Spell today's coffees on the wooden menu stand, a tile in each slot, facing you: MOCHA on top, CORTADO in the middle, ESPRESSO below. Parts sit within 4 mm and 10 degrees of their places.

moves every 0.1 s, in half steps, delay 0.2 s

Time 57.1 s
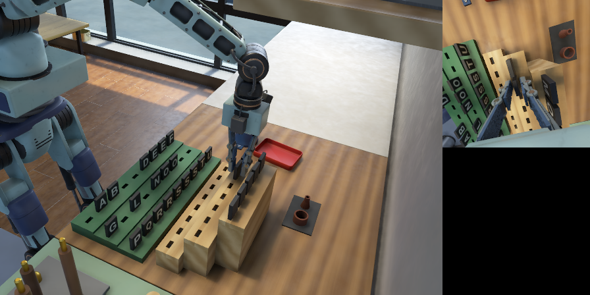C535 R518641433500600500591500458022e440531439

R470456492
R446474487
R421494479e444450477
R402512472
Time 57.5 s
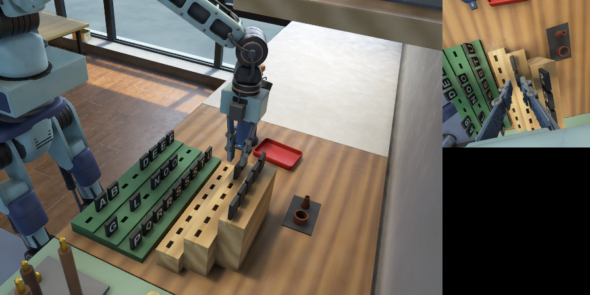C535 R513633432500600500591500458022e434522439

R394528470
R395540473
R399548474
R411550476
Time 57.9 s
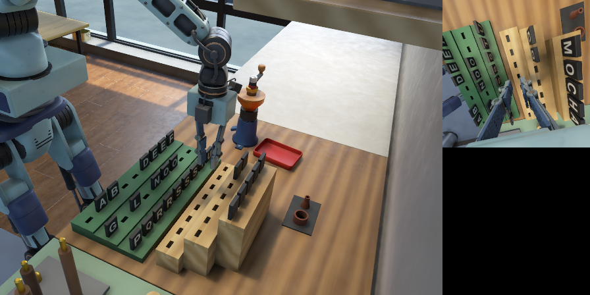C535 R492637427501600500591499458022e421513434

R433550482
R461544489
R482534496
R495522497
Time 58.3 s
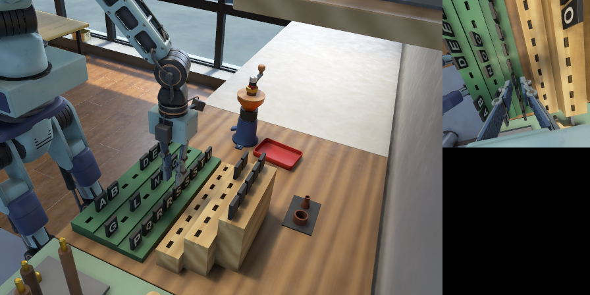C535 R475648423501600500591500458022e417512430

R500510500
hold
hold
R502516501500502500500
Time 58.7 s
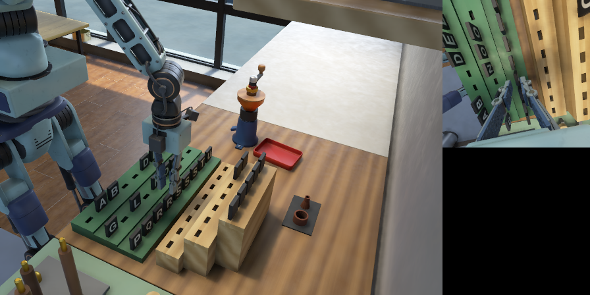C535 R474652422500600500591500458022e419514429

R502536501
R500548500
R501546498
R500534500
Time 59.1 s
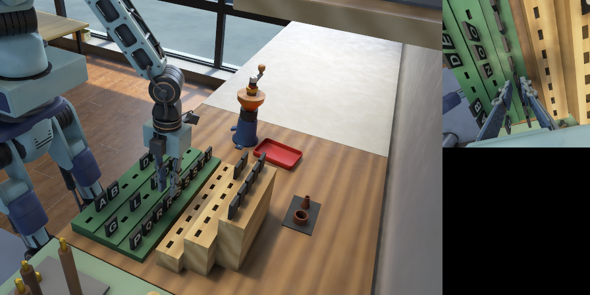C535 R474657422500600500590500457022e422518428

R500520500498500499478
R500510500
R499504502500500500500
R500502500
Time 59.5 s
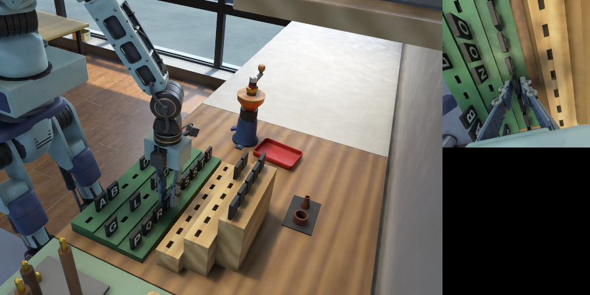C535 R474663422500600500590500457019e425521428

hold
hold
hold
hold
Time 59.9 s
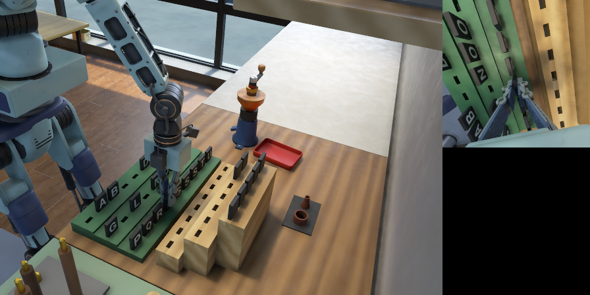C535 R474664422500600500590500457008e425521428

R500490500
R500474500500504500500
R506450501500518500500
R513432500500538500500
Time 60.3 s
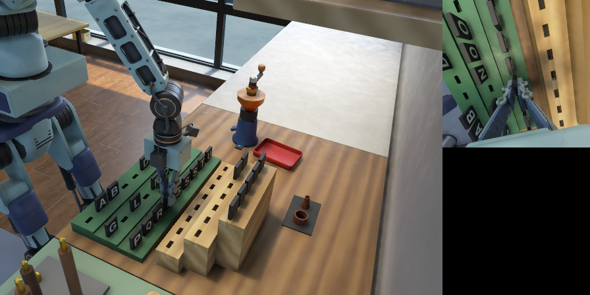C535 R474660422500600500589500454008e424519428

R526422502500566500500
R538420501500590500500
R547418501501604503500
R548418502501606503500
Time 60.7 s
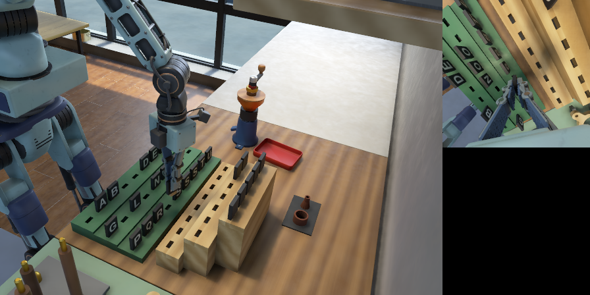C535 R479645422501600500560499420008e421510436

R548422502499606502500
R550426503498608499500
R550446503500608500500
R548470502500606500500
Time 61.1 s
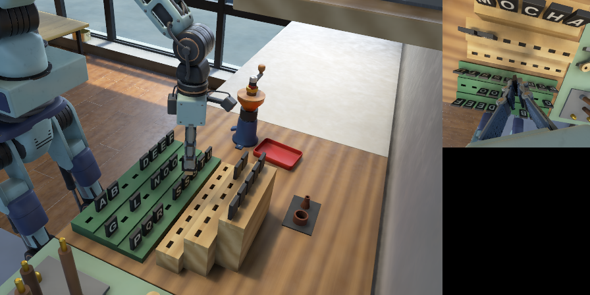C535 R491626423500600500473500404008e423506447

R549492500499606502500
R551504501499608502500
R549512500498606499500e540532518
R548512502498606499500
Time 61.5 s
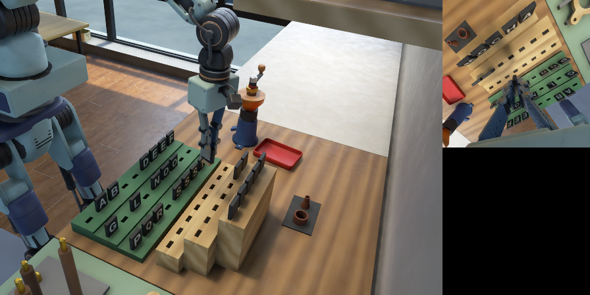C535 R502624423499600500412499452008e431511453

R544510502498606499500
R541510503498602499500
R530510499498578499500
R518510500500554500500
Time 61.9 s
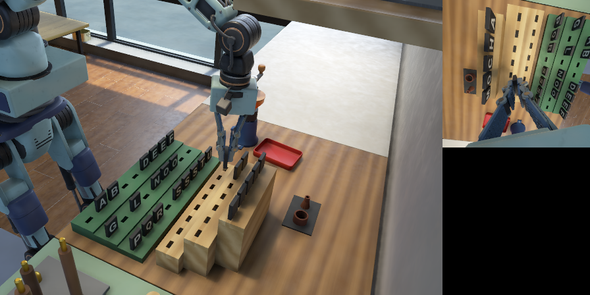C535 R512626423500600500403500526008e440518458

R509508500501528498500
hold
R500500500
hold
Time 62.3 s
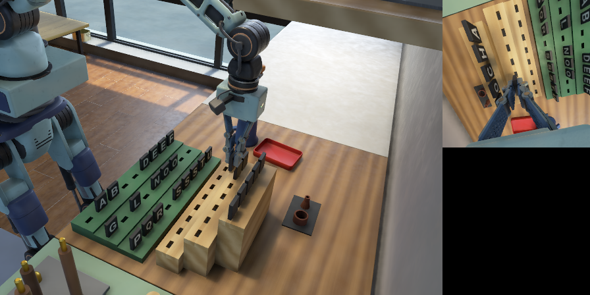C535 R513628423500600500410500543008e442521459

hold
R500518500
R498536499
R498550499
R500552500500498500500
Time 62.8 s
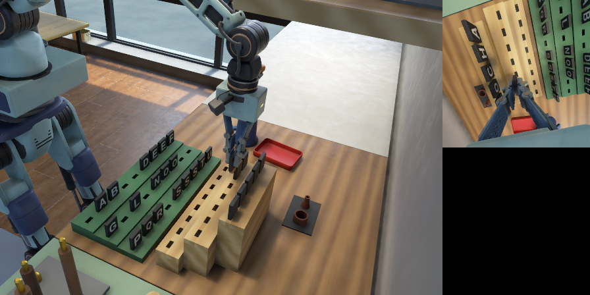C535 R513630423500600500409500542008e443522458

R500544500
R500534500
R498524499
R498518499
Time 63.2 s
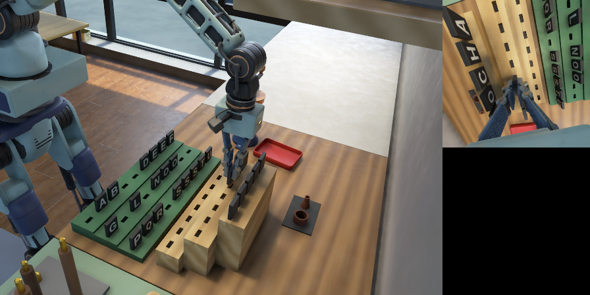C535 R513641423500600500409500542008e446527457

hold
R500506500
hold
hold
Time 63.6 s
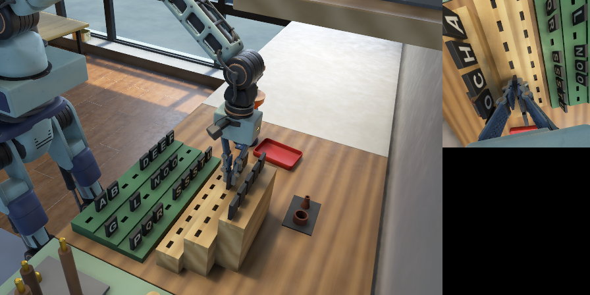C535 R513643423500600500409500542008e446528457

R500506500500500500514
hold
hold
hold
R500486500
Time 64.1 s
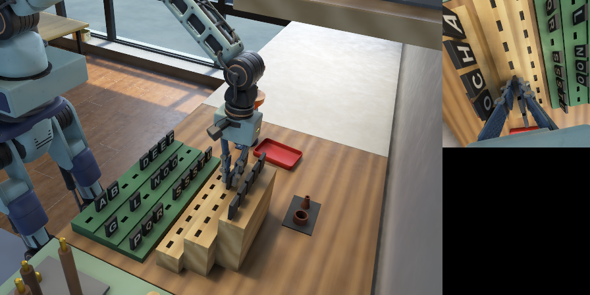C535 R513644423500600500409500542022e446528457

R500466500
R499452502
R498448504
R493462519
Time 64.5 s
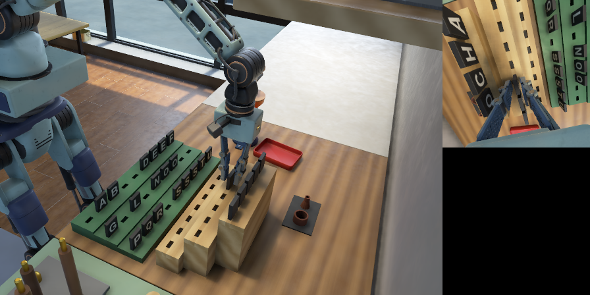C535 R513639423500600500409500542022e445525458

R482490540
R470514565
R460528585
R454534598
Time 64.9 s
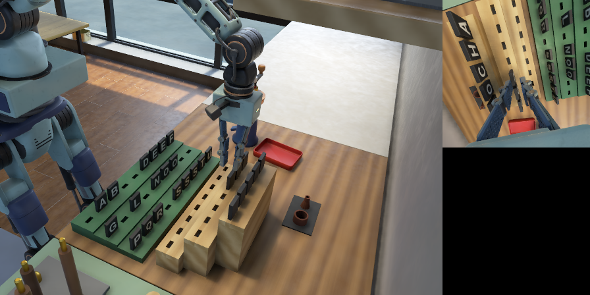C535 R509634431500600500409500542022e441518463

R451538603499502502500
R453538599
R456538592
R464538573
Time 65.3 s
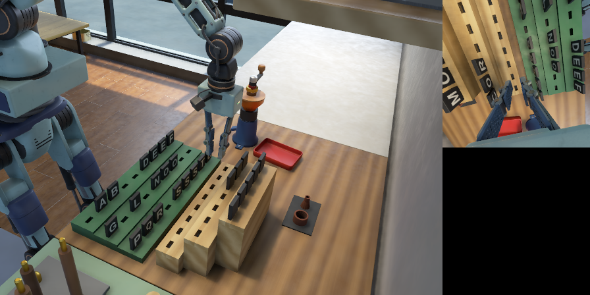C535 R499642453500600499409500542022e439513474

R476536548
R488532525
R496522509
R499512502
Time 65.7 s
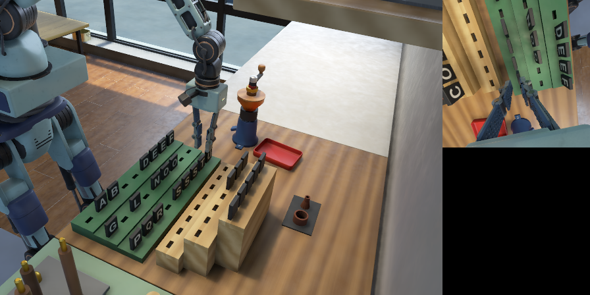C535 R494650465500600499409500542022e439513480

hold
hold
hold
R500516500
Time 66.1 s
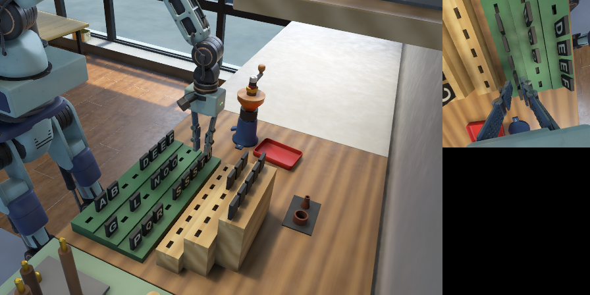C535 R494652465500600500409500542022e440514480

R500536500
R500548500
R500548500
R498536499
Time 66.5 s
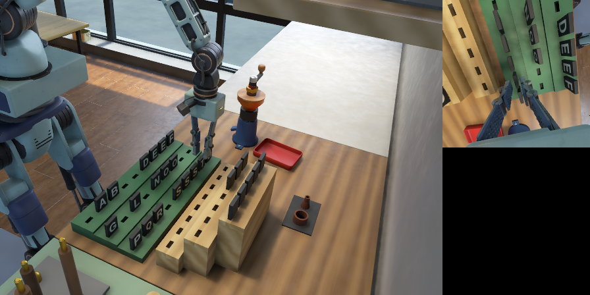C535 R494658465500600500409500542022e443518480

R500520500500500500478
R500508500
R500504500
hold
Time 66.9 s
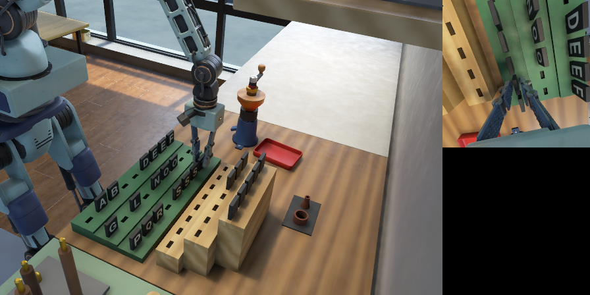C535 R494663465499600500409500542010e446522479

hold
hold
hold
R500486500
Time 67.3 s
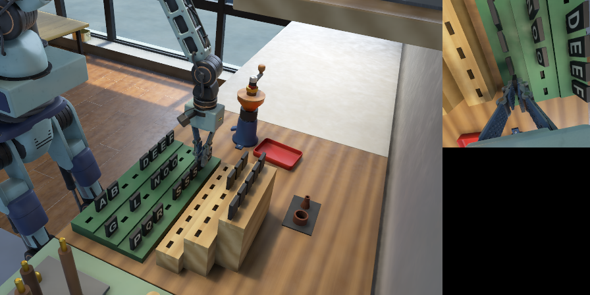C535 R494663465499600500409500542008e446522479

R501466498501498498500
R502432492501482498500
R504406482500462500500
R510392467501432503500
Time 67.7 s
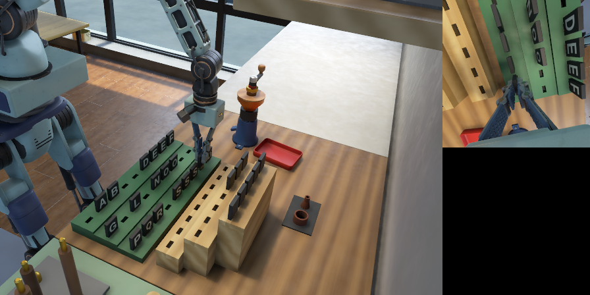C535 R494653464501600500406501533008e442516478

R515390452501408503500
R520390441502396501500
R520400436500394500500
R521426435500392500500
